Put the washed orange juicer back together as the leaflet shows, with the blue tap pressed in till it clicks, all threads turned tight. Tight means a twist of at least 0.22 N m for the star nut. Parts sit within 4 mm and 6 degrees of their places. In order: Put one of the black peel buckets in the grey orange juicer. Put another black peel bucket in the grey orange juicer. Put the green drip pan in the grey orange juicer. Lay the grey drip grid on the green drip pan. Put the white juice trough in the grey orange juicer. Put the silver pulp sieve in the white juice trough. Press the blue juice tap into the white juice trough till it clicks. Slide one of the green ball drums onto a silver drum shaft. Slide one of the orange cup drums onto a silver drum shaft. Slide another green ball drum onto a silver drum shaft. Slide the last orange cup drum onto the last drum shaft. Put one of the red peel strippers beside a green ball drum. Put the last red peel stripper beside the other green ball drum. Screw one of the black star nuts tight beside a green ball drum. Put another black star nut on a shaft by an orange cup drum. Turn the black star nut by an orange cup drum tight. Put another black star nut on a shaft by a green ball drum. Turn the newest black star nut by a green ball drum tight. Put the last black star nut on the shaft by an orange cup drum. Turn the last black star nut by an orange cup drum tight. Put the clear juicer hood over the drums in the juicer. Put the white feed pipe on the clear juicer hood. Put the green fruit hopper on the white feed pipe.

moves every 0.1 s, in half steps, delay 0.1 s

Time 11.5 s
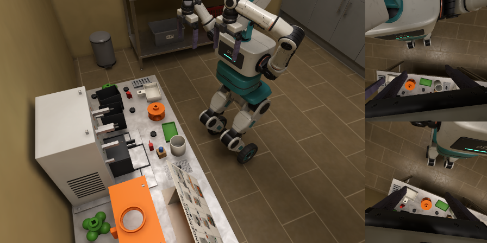C549 R509696577500600500559500419128e510651649 L556683528500600500559500419128e619642497

hold
R490516497
R472542493499500502500
R457568488495500506500
R451584487489500514500e463542522
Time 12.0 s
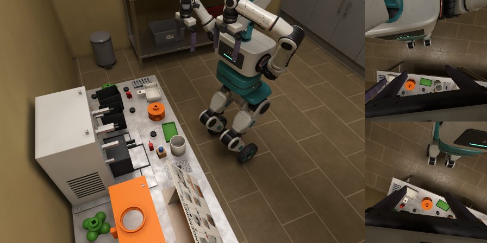C549 R503705575498600498559500419128e506654650 L556683528500600500559500419128e619642497

R453582486486500520500
R461568488487500518500
R471548491491500514500
R483530494494500508500
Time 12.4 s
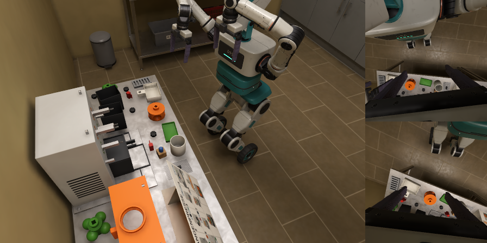C549 R495720573485598490559500419128e500661654 L556683528500600500559500419128e619642497

R490514497
hold
R500500500
hold
R500500500
R500496500 L500496500
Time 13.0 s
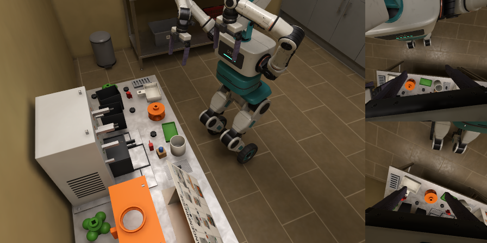C549 R494722573484598488559500419128e500662655 L556683528500600500559500419128e619642497

R500486500e504482502 L500484500e500484500
R500470500e504466502 L500470500e500468500
R500456500e502458501 L500458500e500460500
R500448500e500458500 L500450500e496458503
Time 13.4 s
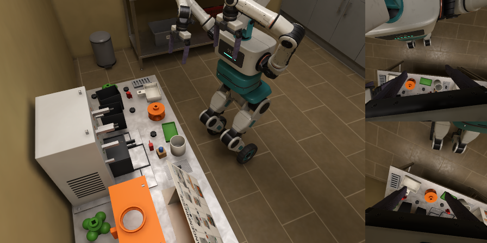C549 R494717573484598488559500419128e500656655 L556678528500600500559500419128e619637497

R500452500e500458500 L500452500e499458502
R500458500e500458500 L500456500e500458500
R500462500e500458500 L500460500e500458500
R500460500e500458500 L500460500e500458500
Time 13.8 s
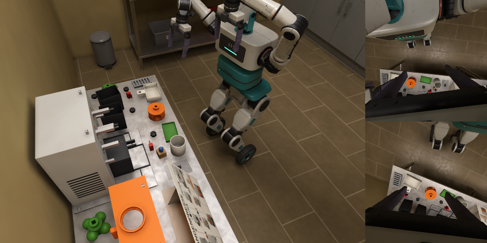C549 R494706573484598488559500419128e501647655 L556667528500600500559500419128e618627498

R500458500e500460500 L500460500e500460500
R500460500e500460500 L500460500e500460500
R500462500e499460502 L500462500e501460498
R500464500e499460502 L500464500e501460498
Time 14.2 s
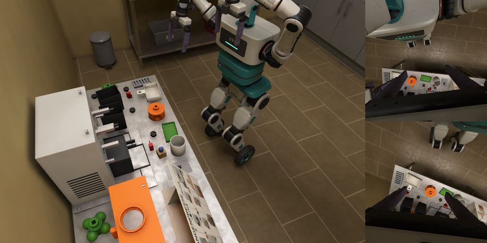C549 R494699573484598488559500419128e501640655 L556659528500600500559500419128e618621498

R500472500e499462502 L500470500e502462496
R500484500e497476501 L500484500e502474496
hold
hold
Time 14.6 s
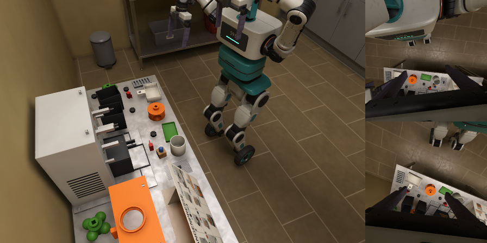C549 R494693573484598488559500419128e500632655 L556653528500600500559500419128e619613497

hold
hold
hold
B504500505
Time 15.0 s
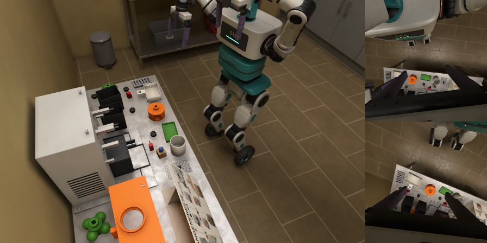C549 R494693573484598488559500419128e500633655 L556653528500600500559500419128e619613497

B514500518
B528501534
R496502494 B541502549
B550503560
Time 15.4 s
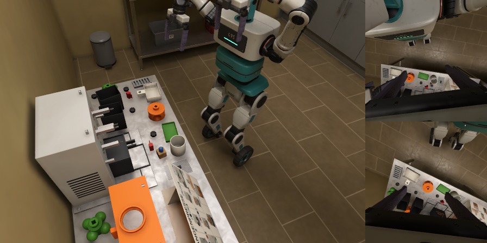C549 R487692556485598487566500425128e486632639 L553653518500600500566500425128e619613492

R500502496 B554503565
B554503565
L503500500 B549503561
B541502552
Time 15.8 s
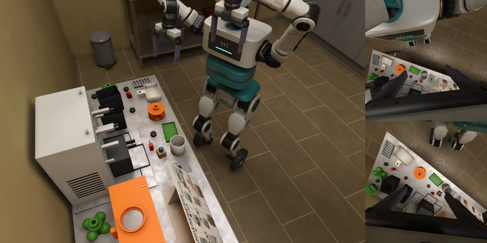C549 R479693522488598485578500438128e466632609 L551653496500600500578500438128e620613484

L503498503 B530501538
B517501521
R500498506 L500498506
hold
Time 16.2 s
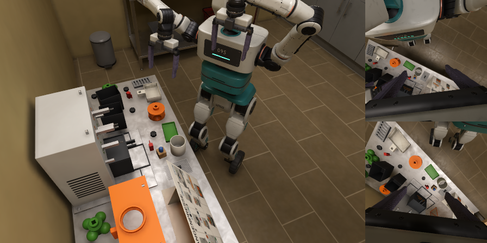C549 R478693503489598484584500446128e454632583 L551653484500600500584500446128e621613478

hold
hold
R499500499
hold
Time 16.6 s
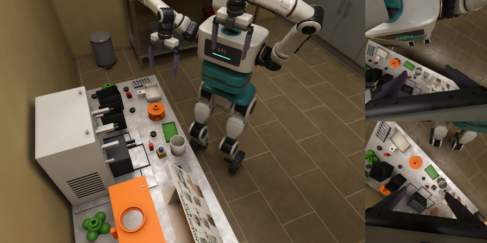C549 R478693504489598484584500446128e454632584 L552653485500600500584500446128e622613478

hold
hold
hold
B501500497
B503500489
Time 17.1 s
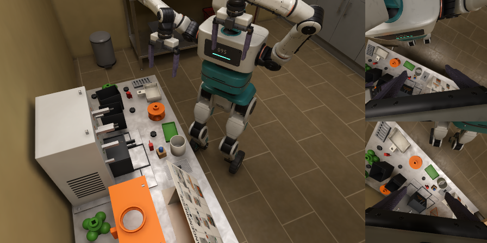C549 R478692505489598484584500445128e454632584 L551653485500600500584500445128e621613478

B506500476
B510500463
L497500500 B513499451
R499500501 B516499442
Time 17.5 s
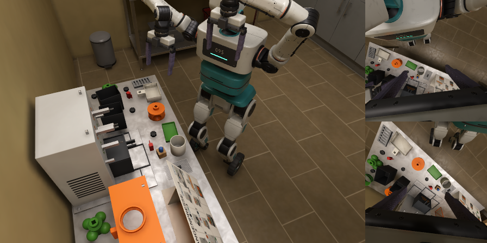C549 R470692511487598485578500437128e455632593 L541653484500600500578500437128e610613470

R497500503 B518499434
B519499429
B519499426
L499500502 B519499426
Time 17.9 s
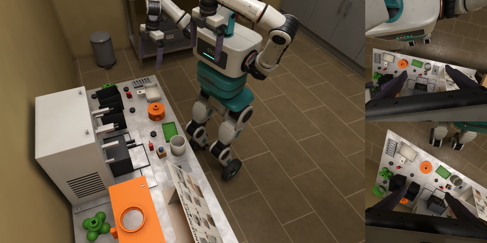C549 R457692528485598488562500422128e460633611 L521653486500600500562500422128e585613458

B519498428
B518498433
B516499440
B514500449
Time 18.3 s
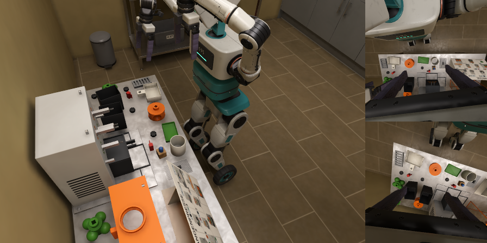C549 R448693547483598491545500411128e468633627 L502653492500600500545500411128e559613451

L502500499 B511500459
R500500498 B507500472
B504500485
R502500498 L502500498
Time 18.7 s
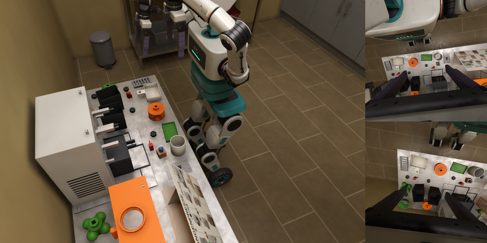C549 R446693555482598493537500407128e473633633 L494653496500600500537500407128e547613450

hold
hold
hold
hold
hold
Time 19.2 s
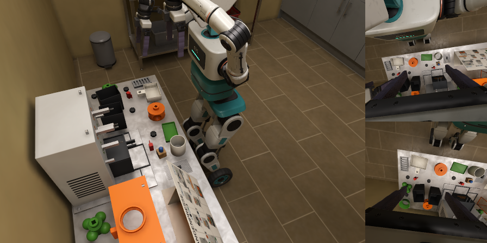C549 R446693555482598493537500407128e473633633 L494653496500600500537500407128e547613450

hold
R490510500494514497460
R478520498487528493460
R468530498482538490460
R462534497478546490460e481544525
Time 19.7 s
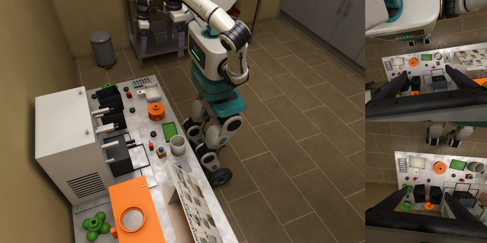C549 R443695554484598489523493403103e471636635 L494653496500600500537500407128e547613450

R458536498474550489460e484548529
R456538497474552489460
R456538497474554489460
R456538496474554489460
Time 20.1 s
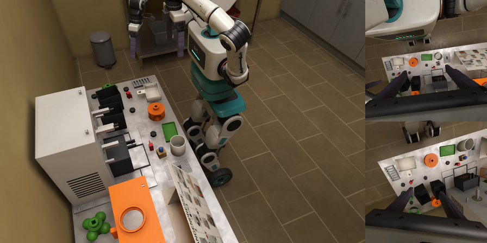C549 R435703554486597478489476403087e469643639 L494653496500600500537500407128e547613450

R456538497474552487469
R453538499474552487500e495544524
R454538497476552489500
R454538497476554489500
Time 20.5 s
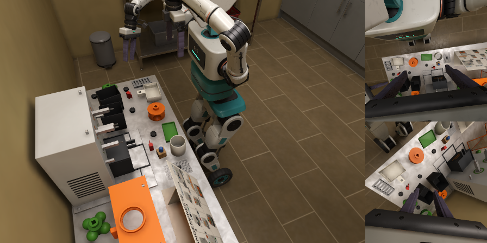C549 R423712553483592464445461426034e468654645 L494653496500600500537500407128e547613449

R455538499474554489500e500538518
R455538499474552489500e500540518
R453538499474552489500
R453538499474554489500e498532510
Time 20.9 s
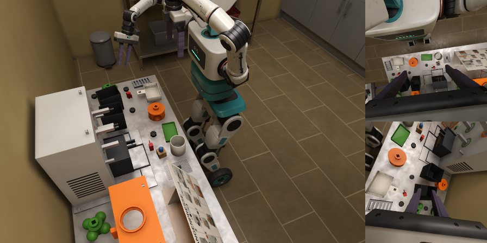C549 R413721553475586455418456462034e468661648 L494653496500600500537500407128e547613450

R453538501474554489500e497534507
R455540501474554489500
R455540503474554487500
R455540501474554487500
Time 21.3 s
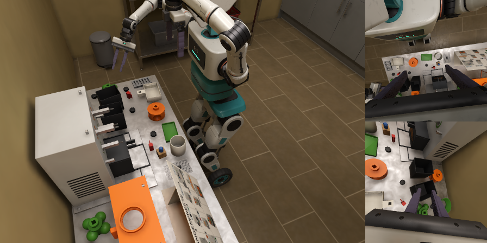C549 R403730553463579451408462507034e467667649 L494653496500600500537500407128e547613450

R457542502476554489500e487526493
R456544504476552489500e485528491
R456544504474554489500e484518487
R458542504474554489500e481518482
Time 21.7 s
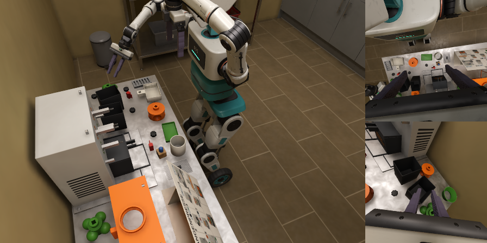C549 R393739554451574454416475549034e463671646 L494653496500600500537500407128e547613450

R463538503476550489500
R465536503478546490500
R471530502481538492500
R479524502485528493500
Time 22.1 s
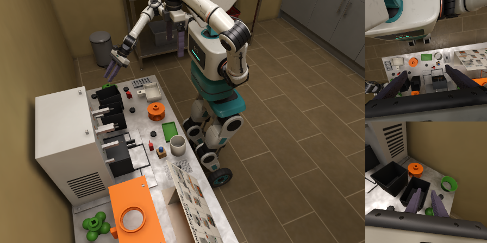C549 R385748554442571461438493578034e459676642 L494653496500600500537500407128e547613450

R485516503491520496500
R489510502494512497500
R496504501496506497500
hold
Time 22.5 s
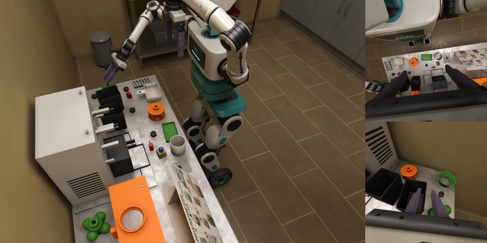C549 R382751555439571464449500586034e458678641 L494653496500600500537500407128e547613450

hold
hold
hold
L498500500500498500500
L492502498500494500500
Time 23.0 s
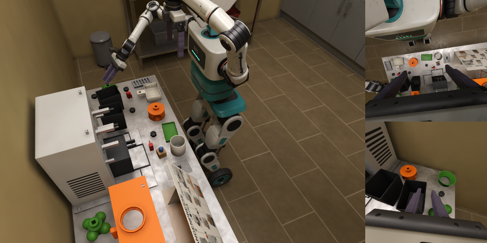C549 R382751555439571464449500586034e458678641 L494653496500600500537500407128e547613450

L484506499500488502500e488502500
L476510499500482502500e482504499
L468512498500474502500e477506502
L460514498499468504500e471508502
